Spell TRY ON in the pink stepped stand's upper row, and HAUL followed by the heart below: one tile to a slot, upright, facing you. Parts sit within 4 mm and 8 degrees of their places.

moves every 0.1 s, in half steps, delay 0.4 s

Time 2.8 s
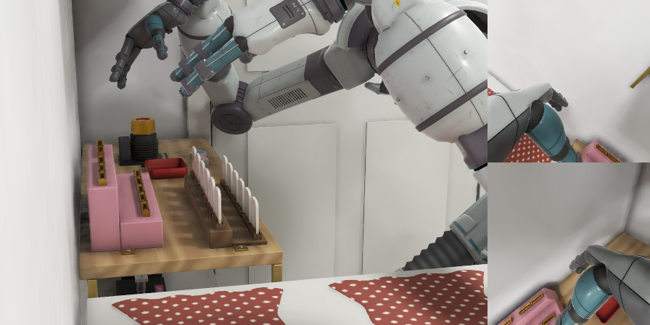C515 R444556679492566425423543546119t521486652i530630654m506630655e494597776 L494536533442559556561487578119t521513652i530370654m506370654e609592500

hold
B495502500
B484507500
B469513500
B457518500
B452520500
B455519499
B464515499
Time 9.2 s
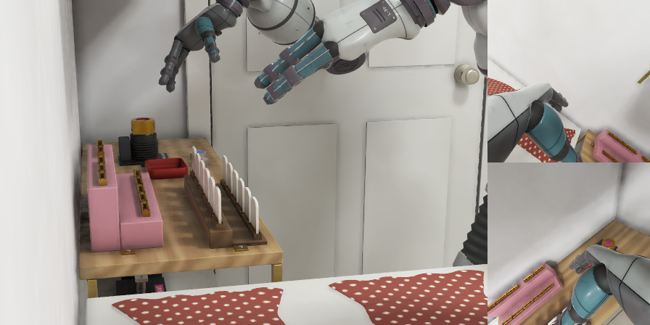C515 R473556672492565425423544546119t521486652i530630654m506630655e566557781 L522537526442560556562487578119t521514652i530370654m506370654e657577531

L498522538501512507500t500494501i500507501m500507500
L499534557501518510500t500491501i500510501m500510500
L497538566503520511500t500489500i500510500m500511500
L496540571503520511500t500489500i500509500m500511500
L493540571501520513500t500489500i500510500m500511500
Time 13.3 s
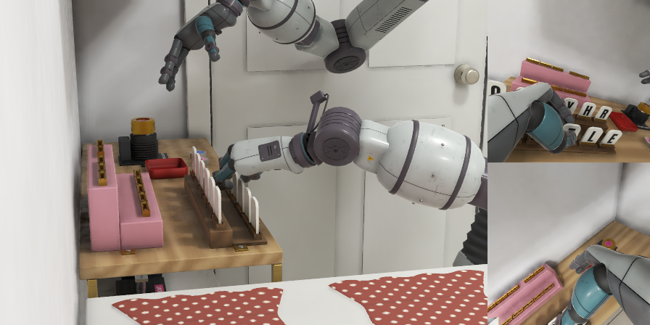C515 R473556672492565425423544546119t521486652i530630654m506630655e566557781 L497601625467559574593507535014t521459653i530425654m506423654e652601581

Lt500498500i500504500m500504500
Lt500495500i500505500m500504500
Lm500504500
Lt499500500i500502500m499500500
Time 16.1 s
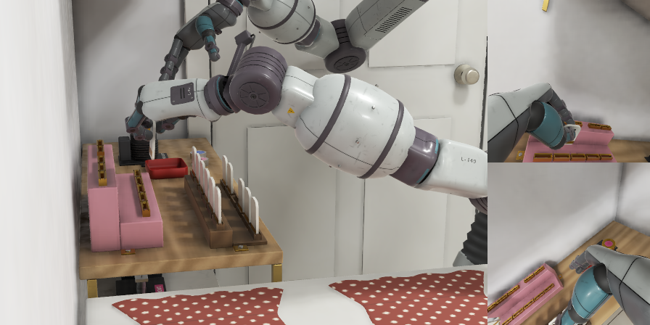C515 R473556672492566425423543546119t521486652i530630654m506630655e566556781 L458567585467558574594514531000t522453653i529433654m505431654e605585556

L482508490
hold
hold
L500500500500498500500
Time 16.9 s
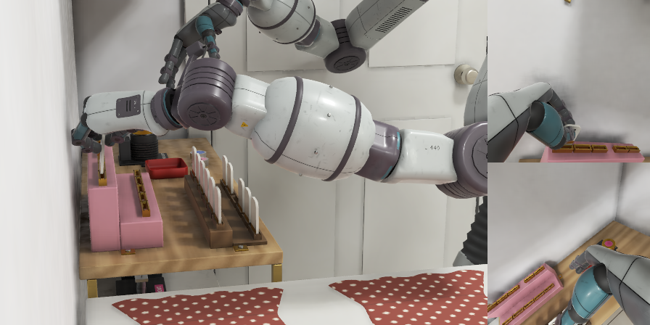C515 R473556672492565425423543546119t521486652i530630654m506630655e566556781 L442569574466558574594516531000t522453653i529433654m505431654e594579554

L499512501499504496500
L499516501
L499514501500494497500
L500512500501484496500
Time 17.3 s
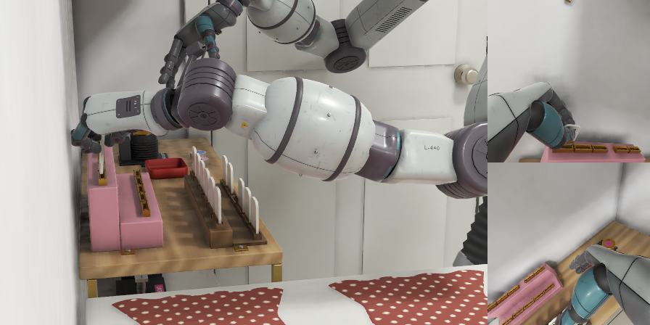C515 R473556672492565425423543546119t521486652i530630654m506630655e566556781 L442570574467558574594515531000t522453653i529433654m505431654e594578554

L501508501501476496500
L503508503500474494500
L501504501500482497500
L499502501
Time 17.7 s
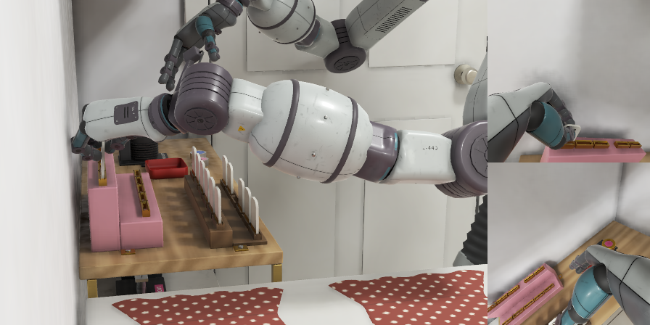C515 R472556672492565425423544546119t521486652i530630654m506630655e566556781 L441573574467559573594512533000t522453653i529433654m505431654e595579555

hold
hold
Lt501491497i500506498m501505498
Lt500497499i500502499m500502499
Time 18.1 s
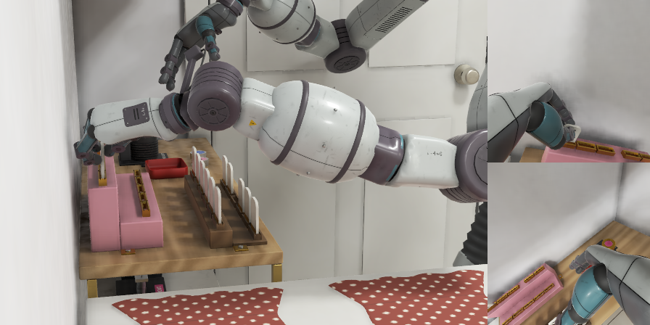C515 R473556672492565425423543546119t521486652i530630654m506630655e566556781 L441574574458559568588510546001t521453652i529433654m505430655e597583559

Lt500501500i500499500m500499500
hold
Lt500501500i500499500m500499500
Lt500501500m500499500
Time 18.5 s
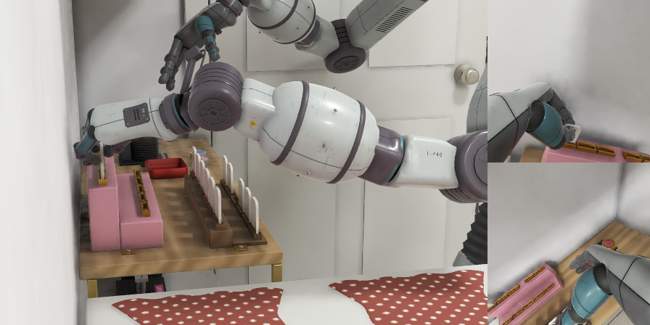C515 R473556672492565425423543546119t521486652i530630654m506630655e566556781 L441574574458559568588510546001t521453653i529433654m506430655e597582559

Lt500503500i500497500m500497500
Lt500506500i500493500m500495500
hold
hold
L500496500
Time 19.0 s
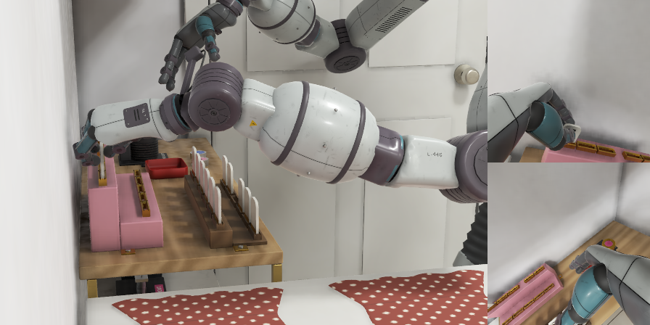C515 R473556672492565425423543546119t521486652i530630654m506630655e566556781 L441574574458560568588509546006t521455653i529430654m505427655e597583559

L501480499
L501462496t501502500i500498500m500498499
L504446501
L511444514t500502501m500499500
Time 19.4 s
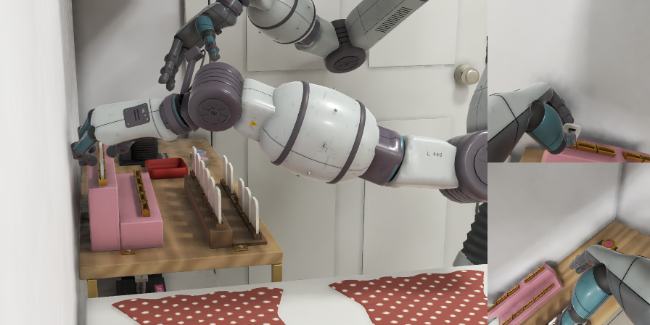C515 R473556672492565425423543546119t521486652i530630654m506630655e566556781 L441574574458559568588509546016t521460653i529424654m505423655e597583559

L523472544500502500500
L534508573501504499500
L541528588501506499500
L542528590500506500500
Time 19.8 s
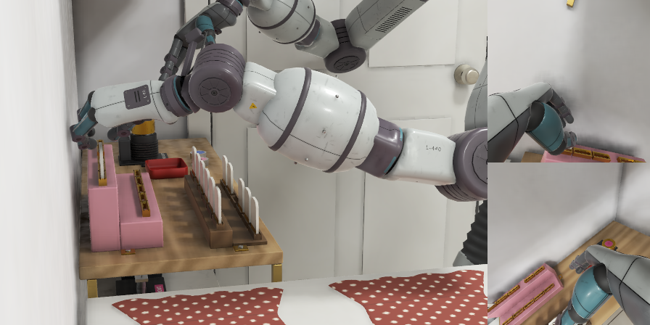C515 R473556672492565425423543546119t521486652i530630654m506630655e566556781 L443564575458560568588510546020t521462653i529422654m505421654e595581558

L542530590500506500500
L544530588501506499500
L542528590501506499500
L542530590
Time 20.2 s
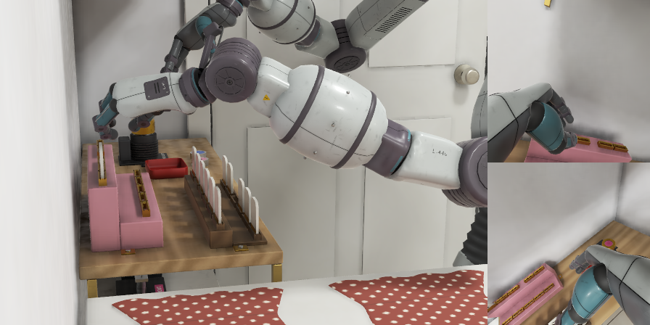C515 R473556672492565425423543546119t521486652i530630654m506630655e566556781 L451567592460560570589509544021t521463654i529422654m505422655e602587565

L544530591501506499500
L544530588501506499500e535512508
L542528590501506499500e535510502
L542530587e532508502
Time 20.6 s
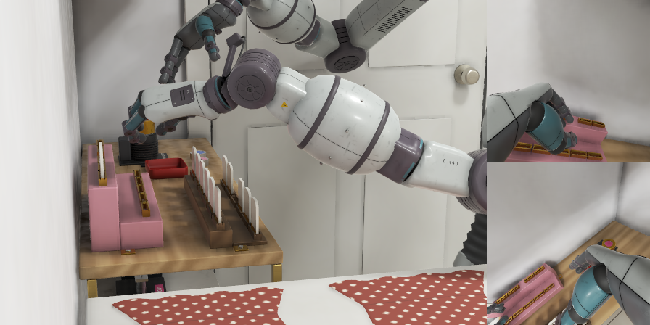C515 R473556672492565425423543546119t521486652i530630654m506630655e566556781 L460574611462560571591509541021t521463654i529422654m505422655e610594575

L541528586500506500500e528508501
L538526577500506500500e525510512
L529520558e521510519
L519514540501502499500e511502503
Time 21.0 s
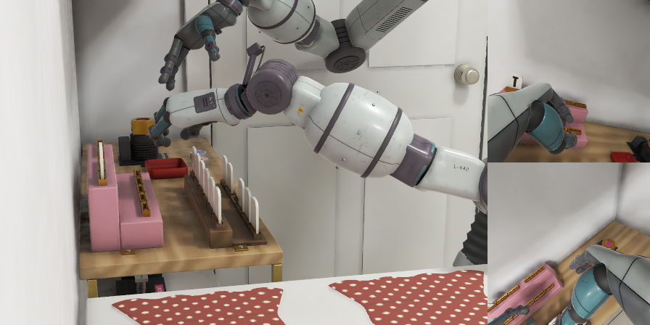C515 R473556672492565425423543546119t521486652i530630654m506630655e566556781 L470580631465559573592507538021t521463654i529422654m505422655e618596577

L508506520e502496490
Le500498492
L500502500
hold
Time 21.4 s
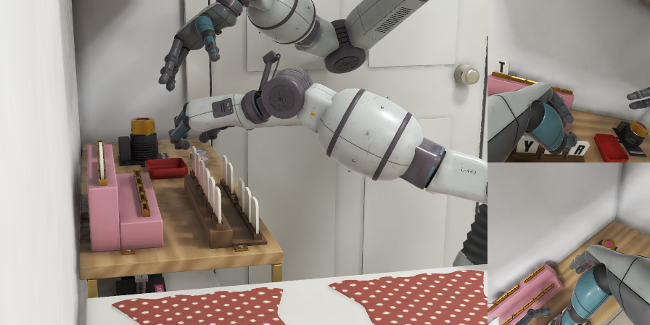C515 R473556672492565425423543546119t521486652i530630654m506630655e566556781 L476584644467559573593507536021t521463654i529422654m505422655e622598580

L500500503
L498514513
L494528525e497500500
L492534530e493496487
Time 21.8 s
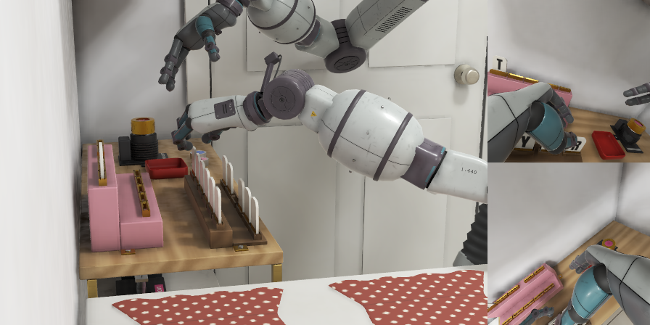C515 R473556672492565425423543546119t521486652i530630654m506630655e566556781 L477585645468559574593507536021t521463654i529422654m505422655e622598579

L492534527t500496500i500501500m500502500e496498496
L495532521t500497499m500501500
L500526517t501493498i500503499m501502499
L500514508t500499500i500502500m500502500
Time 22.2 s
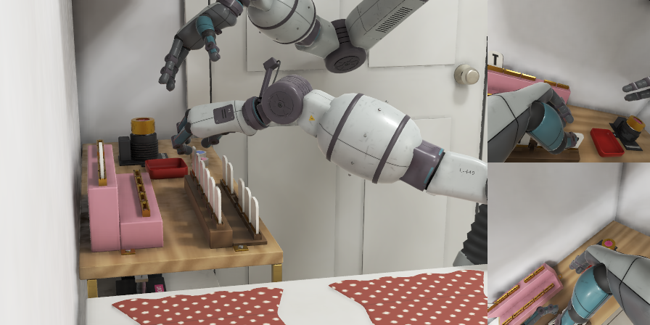C515 R473556672492565425423543546119t521486652i530630654m506630655e566556781 L476589649468559574593507535021t521463654i529422654m505422655e621598578

Lt500497500i500502500m500501500
Lt500493498i500504499m500502499
Lt500501500i501500500m500501500
Lt500499501i500502501m500504501
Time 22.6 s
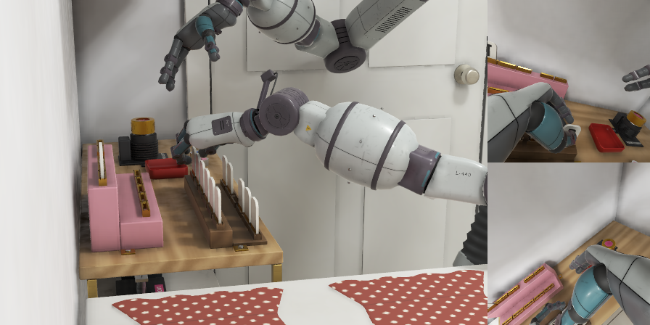C515 R473556672492565425423543546119t521486652i530630654m506630655e566556781 L475595653468559574593507535013t522457652i529424654m506424654e622598580

Li500502501
Lt500497500i500504500m500505500
Lt500495500i500506500m500506500
Lt500495500i500505500m500506500
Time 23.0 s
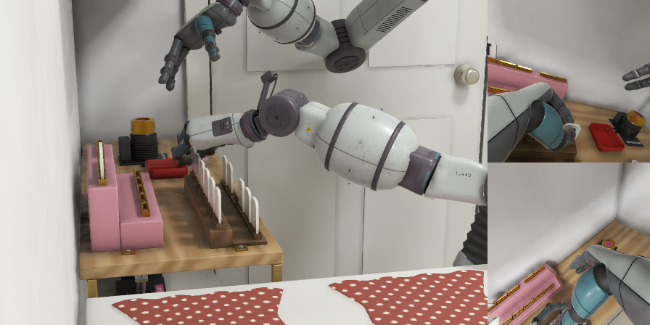C515 R473556672492565425423543546119t521486652i530630654m506630655e566556781 L475595653468559574593507535010t521456653i530426654m506426654e622598581

Lt500501500i500505500m500501499
Lt500496498i500502499m500503498
Lt501490497i500504498m500504498
Lt501484495i500507497m501506498
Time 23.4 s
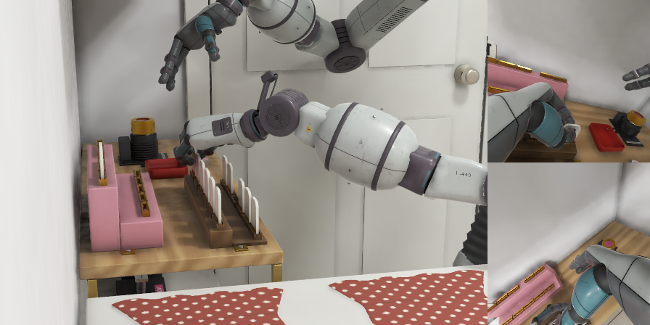C515 R473556672492565425423543546119t521486652i530630654m506630655e566556781 L475595653467559574593507535002t521454654i530431655m506431656e622598581

L500496500i500508497m501506497
L500480500m501507497
L499458499i499509497
L499434499
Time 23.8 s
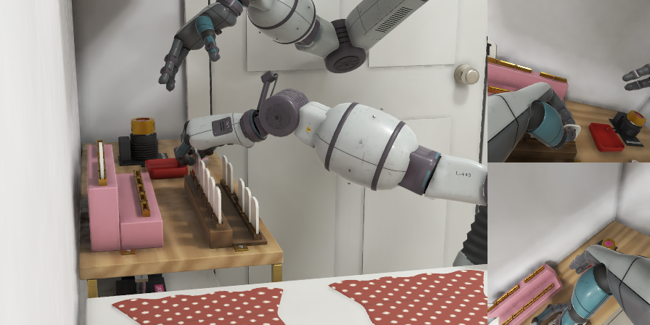C515 R473556672492565425423543546119t521486652i530630654m506630655e566556781 L475595653468559574593507535001t522453653i530432655m505431655e622598581

L494416494t501486495
L482418473501502501500
L471430447500502503500
L460454424
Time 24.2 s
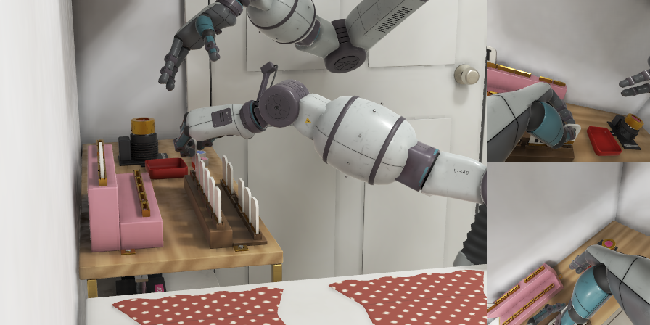C515 R473556672492565425423543546119t521486652i530630654m506630655e566556781 L475586653467559574593507536000t522453653i530432655m506432655e619598581

L453472411500502503500e464468429
L452482407500502503500
L452480407499502504500
L454480409499502504500
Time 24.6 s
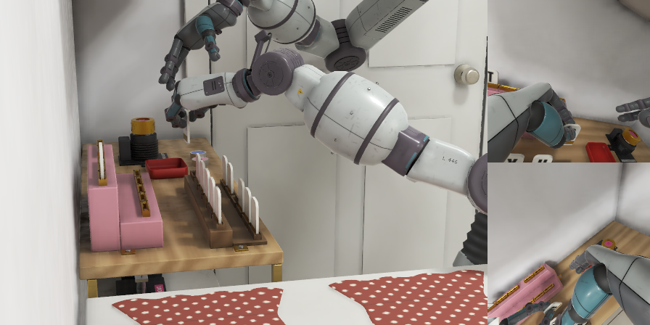C515 R473556672492565425423543546119t521486652i530630654m506630655e566556781 L469571643467559574593508535000t522453653i529432655m506432655e610593573

L452482407500502503500
L452482407500502503500
L452480407
L454482409500500503500
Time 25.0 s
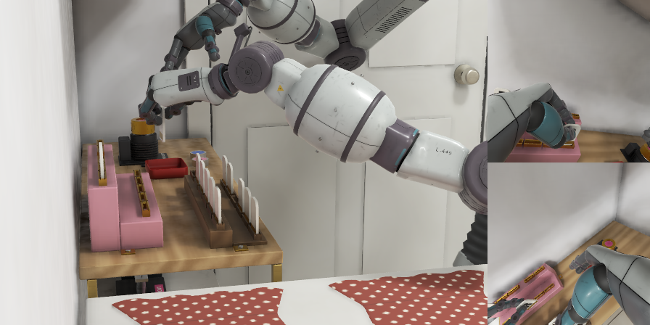C515 R473556672492565425423543546119t521486652i530630654m506630655e566556781 L459567623467559574594511533000t522453653i529432655m506432655e604585558

L454484409500500506500
L456502417
L459520431500500503500
L471532456
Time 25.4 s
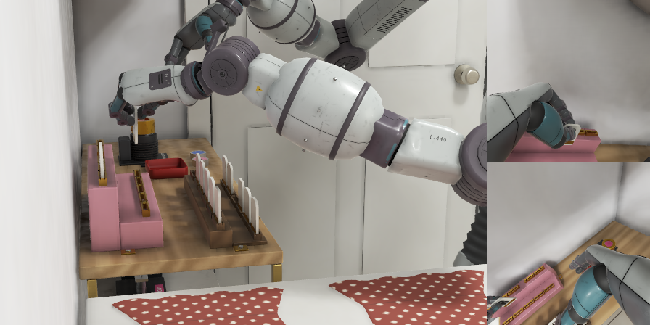C515 R473556672492565425423543546119t521486652i530630654m506630655e566556781 L449563603467558574594513531000t522453653i529432655m506432655e598577547

R500500500 L482532478
L493522496
Lm500505498
hold
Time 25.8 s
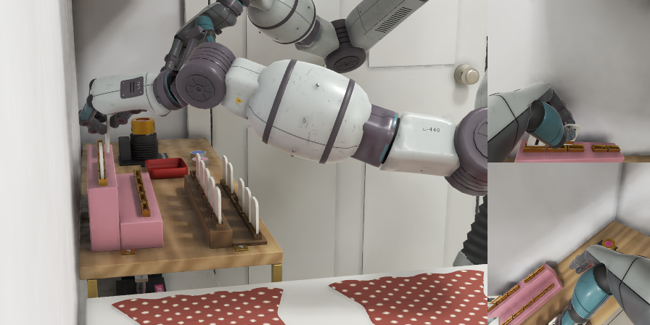C515 R473556672492566425423543546119t521486652i530630654m506630655e566557781 L440566588467557575594515530000t522453653i529432655m506432655e594572543

hold
L500504500499504501500
L500506500497506503500
L500508500497506503500
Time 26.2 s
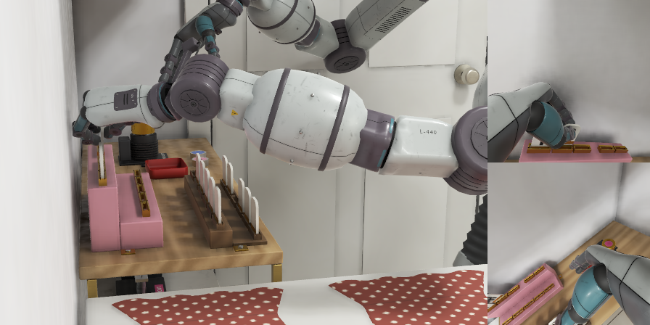C515 R473556672492565425423543546119t521486652i530630654m506630655e566556781 L439569588466558575594515531000t522453653i529432655m506432655e594572543

L501508501
L500510500
L500512500501498499500
L499514501501492496500
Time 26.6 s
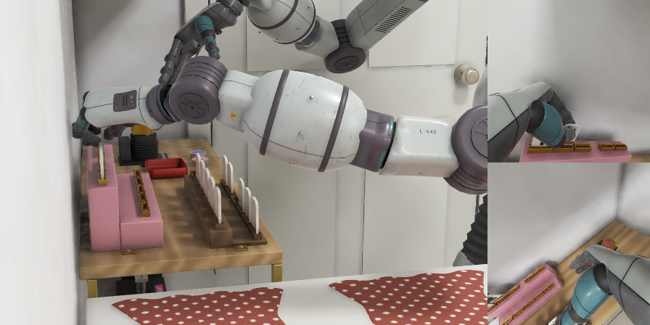C515 R473556672492565425423543546119t521486652i530630654m506630655e566557781 L439570588468558575595517527000t522453653i529432655m506432655e593571543

L499512501501486496500
L501510501501478496500
L503508503501474496500
L501506504500482497500
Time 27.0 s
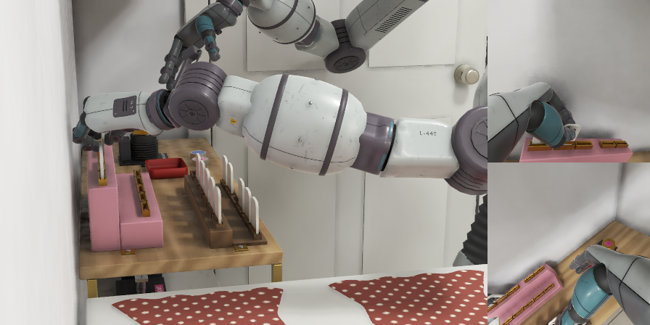C515 R473556672492565425423543546119t521486652i530630654m506630655e566557781 L439573588467558574594516529000t522453653i529432655m506432655e594572544

L500502503499492499500
Le501498499
hold
hold
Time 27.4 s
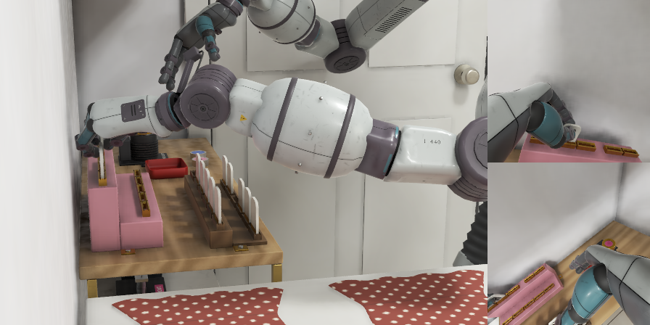C515 R473556672492565425423544546119t521486652i530630654m506630655e566557781 L439574588458558569589513543000t521452653i529433655m506431656e597577549

hold
hold
Lt501493498i500504498m500504498
Lt501500500i500501500m500501500
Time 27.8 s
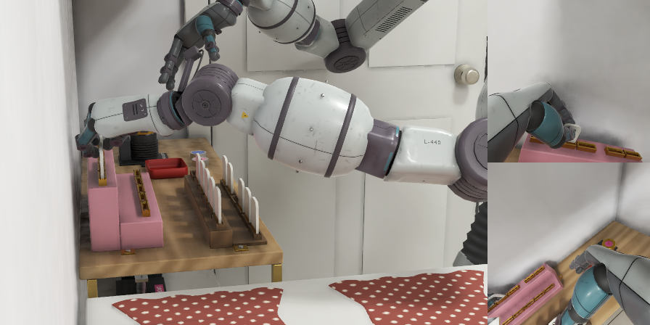C515 R473556672492565425423543546119t521486652i530630654m506630655e566556781 L439574588457559569589513544000t521452653i529432655m506431656e597577549

Lt500501500i500499500m500499500
L500500500
Lt500501500i500499500m500499500
Li500499500m500499500
Lt500505500i500495500m500495500
Lt500508500i500493500m500493499
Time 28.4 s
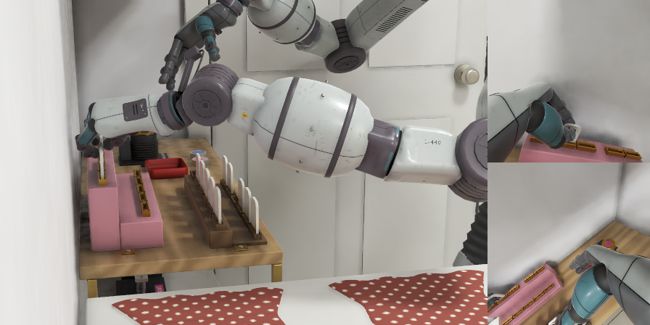C515 R473556672492565425423543546119t521486652i530630654m506630655e566556781 L439574588458559569589513544003t521454653i530431655m506429656e597577549

Lt500506500m500495499
Lt500502500i500497500m500498499
hold
Lm500501499
L501492499m500501500
